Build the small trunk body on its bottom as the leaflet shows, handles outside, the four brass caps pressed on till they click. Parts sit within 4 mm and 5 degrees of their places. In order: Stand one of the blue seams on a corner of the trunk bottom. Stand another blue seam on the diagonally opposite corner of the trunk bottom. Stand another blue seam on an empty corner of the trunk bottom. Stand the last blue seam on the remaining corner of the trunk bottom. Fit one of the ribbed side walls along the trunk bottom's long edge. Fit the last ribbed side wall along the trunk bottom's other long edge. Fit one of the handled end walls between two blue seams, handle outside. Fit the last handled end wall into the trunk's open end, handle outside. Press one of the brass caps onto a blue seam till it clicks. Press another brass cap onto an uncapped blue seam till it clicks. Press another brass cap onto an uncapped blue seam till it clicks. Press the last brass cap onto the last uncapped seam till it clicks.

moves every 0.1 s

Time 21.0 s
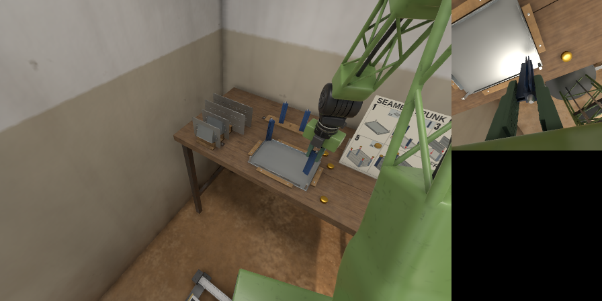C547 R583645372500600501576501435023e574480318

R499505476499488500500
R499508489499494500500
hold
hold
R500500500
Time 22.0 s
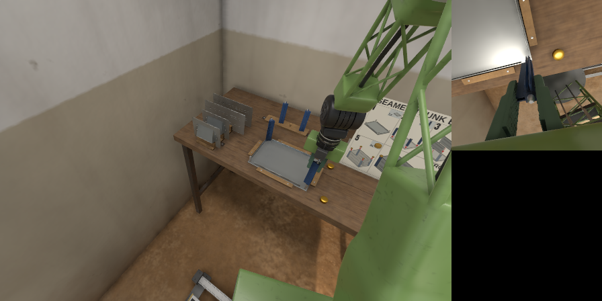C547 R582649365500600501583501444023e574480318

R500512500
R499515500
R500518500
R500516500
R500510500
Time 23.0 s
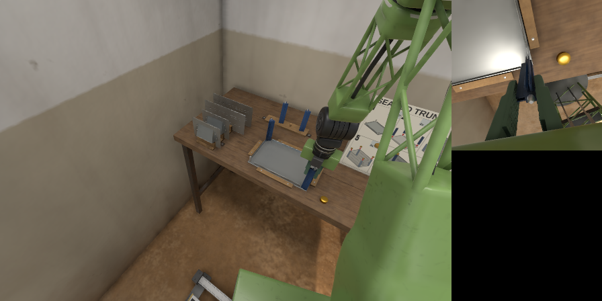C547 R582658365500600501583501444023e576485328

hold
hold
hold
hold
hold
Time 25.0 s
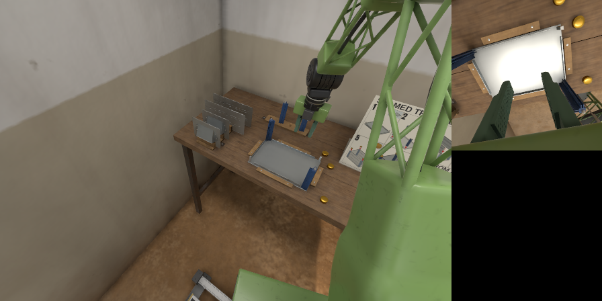C547 R580640405500600500583500444044e572486331

R497500553
R497499553
R497499553
R497500553
R497500553
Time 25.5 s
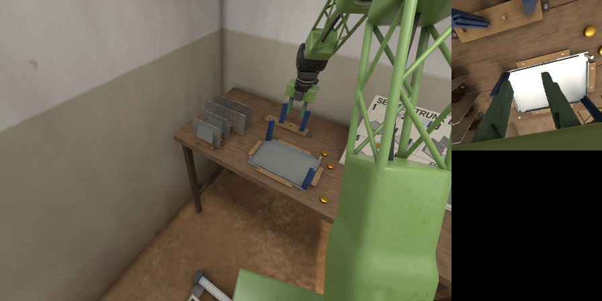C547 R578640434500600500583500444044e571497347

R497500553
R497500552
R498500551
R498500544
R498501535
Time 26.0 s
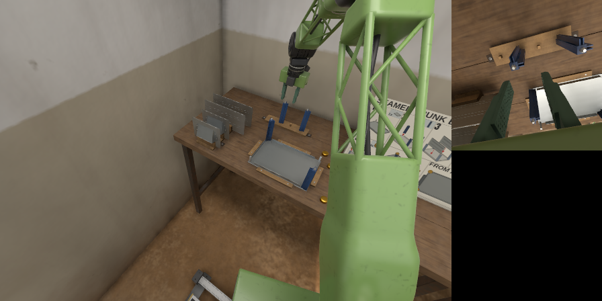C547 R576640460500600500583500444044e570510363

R499505521
R500508509500500500500
R500506502
hold
hold
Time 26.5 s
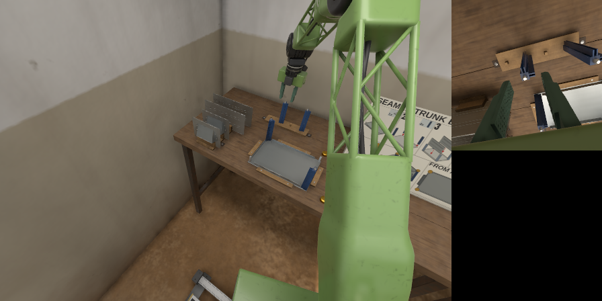C547 R576642464500600500583500444044e570514368

hold
hold
R501507500
R502515500
R502525500
R501529500
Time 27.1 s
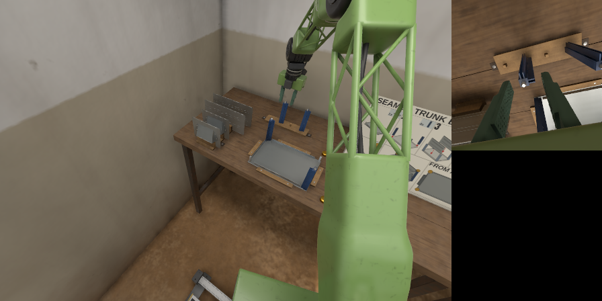C547 R577648464500600500583501444044e570517370

R500525500
R500516500
R500506499
hold
hold
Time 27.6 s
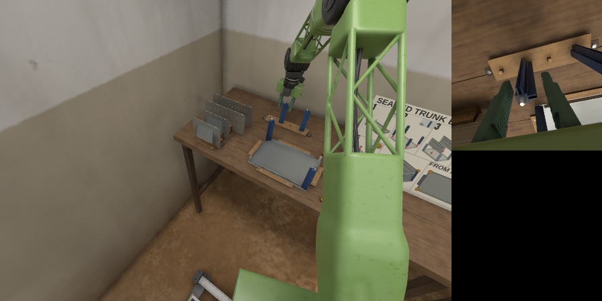C547 R577655464500600500583500444044e570520373

R500500500
R500501500500500500460
R500500500500500500460
R500500500500500500460
R500500500500500500464
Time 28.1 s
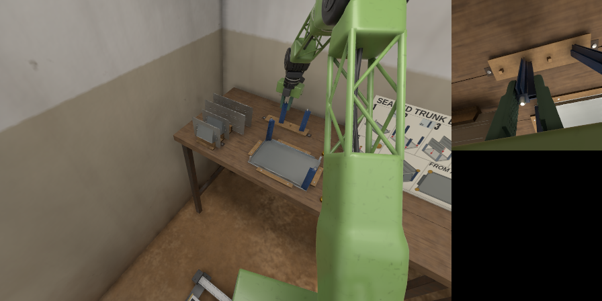C547 R577655464500600500583500444024e570520373

hold
hold
R500499500
R500493500
R500486500
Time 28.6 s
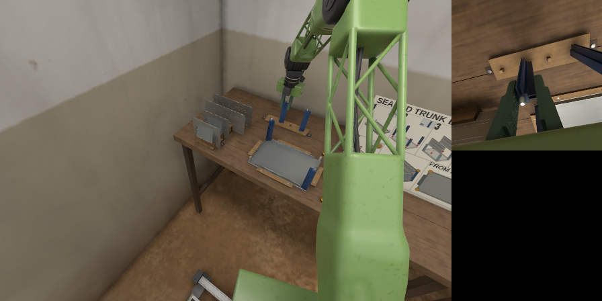C547 R577654464500600500583500444023e570520373

R500480500
R501477498500497500500
R505482489500484500500
R510490479500471500500
R512497475500465500500
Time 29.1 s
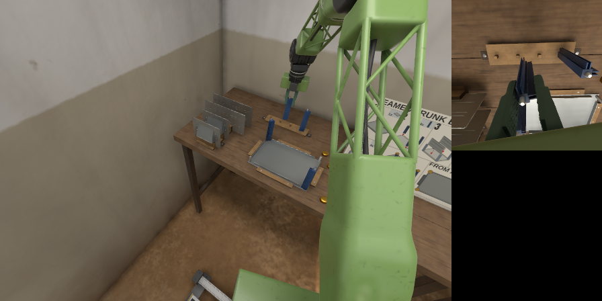C547 R580645458499600500596501470023e571513367

R512498473500462499500
R512500472500461499500
R513499472500461500500
R513499472499461500500
R512499473499461500500
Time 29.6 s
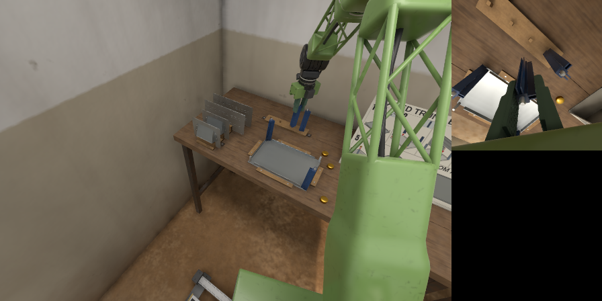C547 R586645443500600500591500541023e575506358

R512499473500461500500
R513500473500461500500
R513499472500460500500
R512500472500460500500
R512499472499461499500
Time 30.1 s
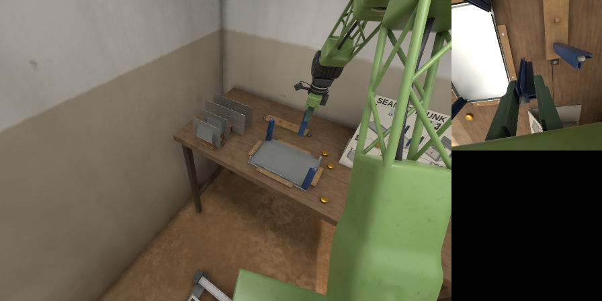C547 R593645428500600501540500592023e579499349

R513499473500461499500
R512500473500461500500
R512499473499462500500
R512499474499463500500
R512499474500463500500
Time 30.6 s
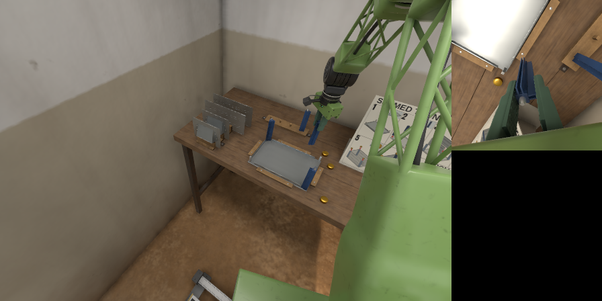C547 R599645415500600500477500597023e583494341

R512499473500462500500
R512499473500462500500
R511500476500466500500
R509500480500471500500
R506503486499480500500
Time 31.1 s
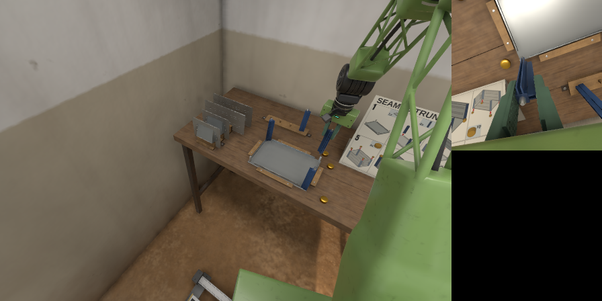C547 R605645402500600501423499564023e586490334

R503508494499490500500
R501508498500496500500
hold
hold
hold
R500504500
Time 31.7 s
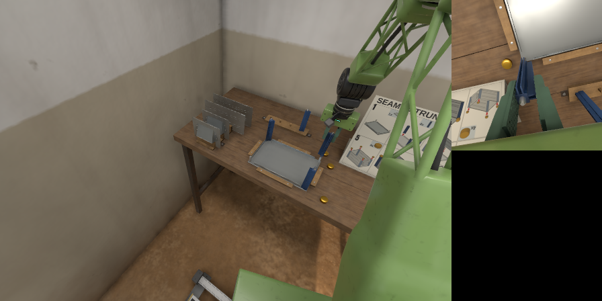C547 R606647400500600500417500556023e587490335

R500508500
R500511500
R500511500
R500515500
R500519500
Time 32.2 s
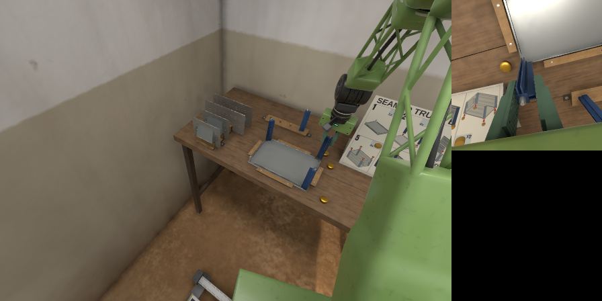C547 R606653400500600500417500556023e588493339

R500516500
R500510500
hold
R500502500
hold
hold
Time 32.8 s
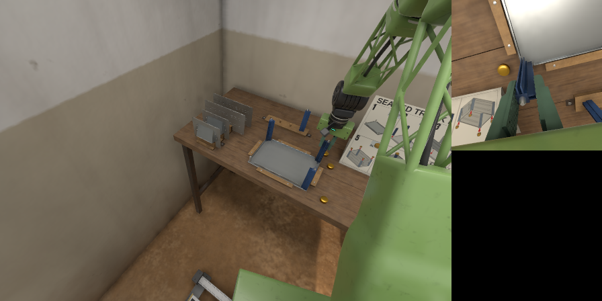C547 R606657400500600500417500556023e589496342

R500502500500500500521
hold
hold
hold
hold
hold
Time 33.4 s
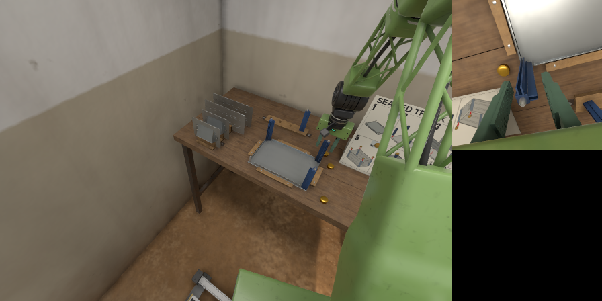C547 R606658400500600500417500556045e589496342

R500497500
R500491500
R500480501
R500467502
R498463512
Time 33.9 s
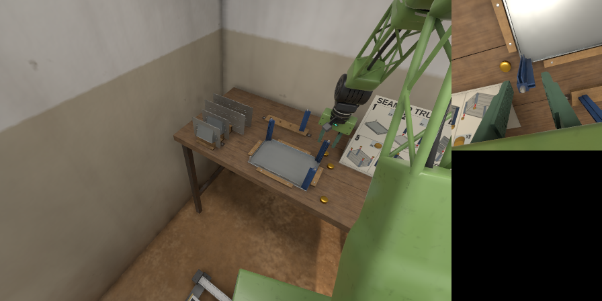C547 R606650400500600500417500556045e588492336

R496468527
R495481540
R494491546
R493497550
R492500551
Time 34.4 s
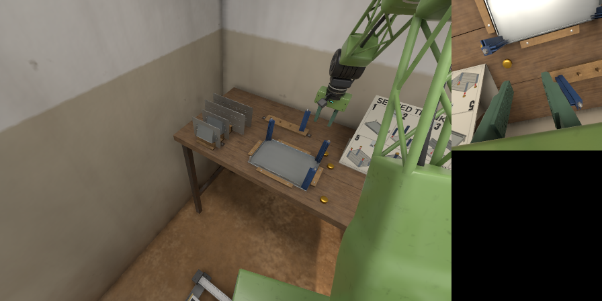C547 R603640421500600500417500556045e584495342

R492500549
R494500548
R494500544
R495501537
R496503525
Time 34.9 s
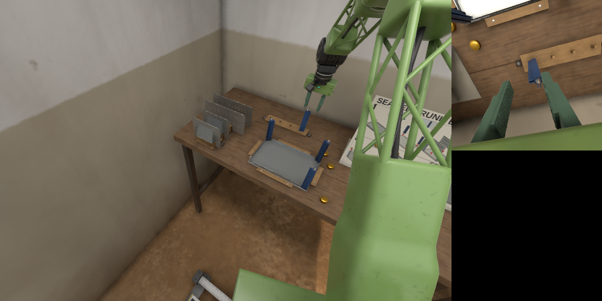C547 R599640445500600500417500556045e582505356

R498507513
R499506504
R500503501
hold
hold
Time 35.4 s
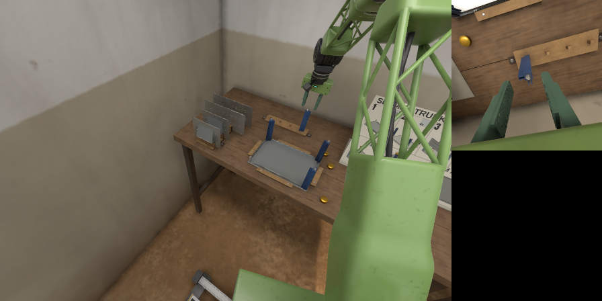C547 R599642449500600500417500556045e582507359

R501508499
R502516499
R502525500
R501529500
R500525500
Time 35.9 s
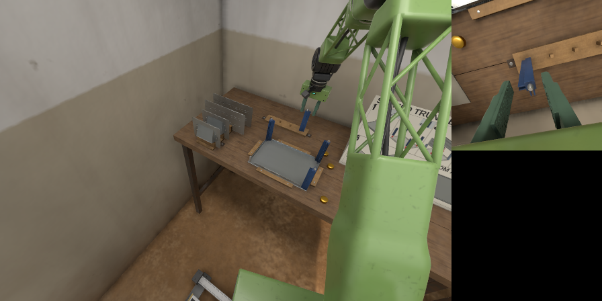C547 R599651448500600500417500556045e584512363

R500516500
R500507500
hold
hold
hold
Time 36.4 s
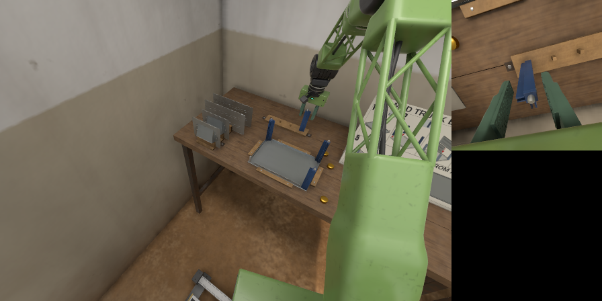C547 R599656449500600500417500556045e584514365

R500500500500500500460
R500500500500500499460
R500500500500500500460
R500500500500499500469
hold
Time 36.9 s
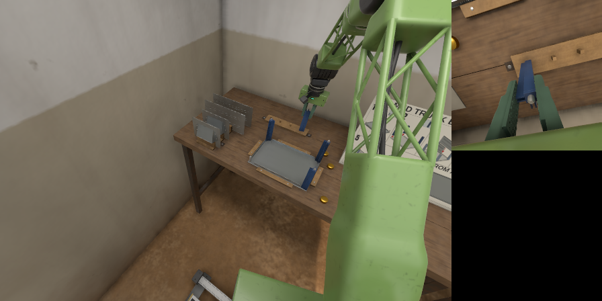C547 R599656448500600500417500556024e584514365

hold
R500499500
R500494500
R500487500
R500481499
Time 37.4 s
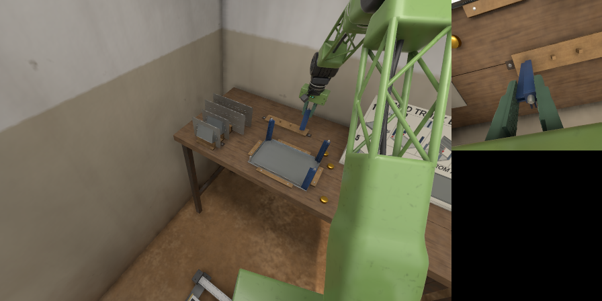C547 R599654448500600500417500555023e583512364

R499480497500501500500
R496484483500504500500
R492489468500506500500
R490495456500508500500
R489499451499509500500
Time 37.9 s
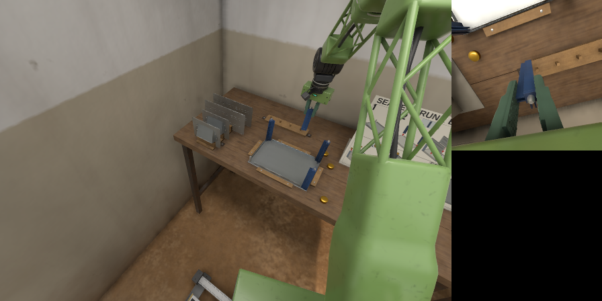C547 R597646436500600501422500562023e581503354

R489501449499510500500
R488501449499510500500
R489501449500509500500
R489501451500509500500
R491501457499508501500
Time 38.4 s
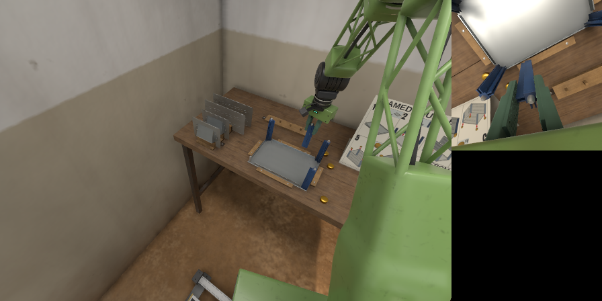C547 R591647409501600501434500575023e578492339

R492501466499506501500
R495501477499504500500
R497500486500503500500
R499501494
hold
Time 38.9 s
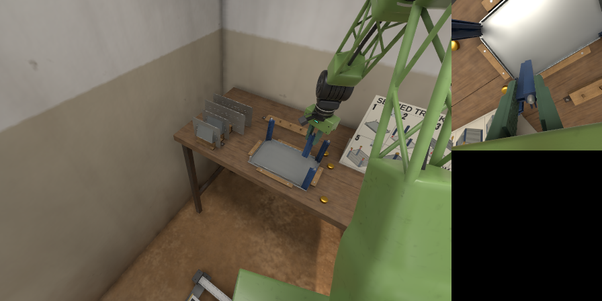C547 R589647398500600500440500580023e577488334

hold
hold
R500499500 B500500501
B500500509
B500500525
R499500500 B500500543
